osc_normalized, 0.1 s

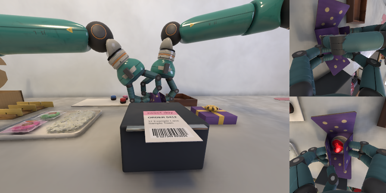R 529 -134 46, 2 21 -98, -13 -97 -21, 49, tips 0 -33 130, 12 33 131, -12 33 131. L 499 -112 63, 5 -67 -74, -23 -73 64, 19, tips 0 19 130, 12 -18 130, -12 -17 131. Base. Camera 179 -19 137, 96 -19 -21, -20 -98 0

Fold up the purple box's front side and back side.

[0.000, 0.000, 0.000, -0.026, -0.001, 0.000, 0.23, 0.000, 0.000, 0.000, 0.000, 0.000, 0.000, 0.000, -0.005, -0.006, -0.013, 0.052, 0.019, -0.016, 0.010, -0.006, 0.70, 0.000, 0.000, 0.000, 0.000, 0.000, 0.000, 0.000, 0.000, 0.000, 0.000, 0.000, 0.000]
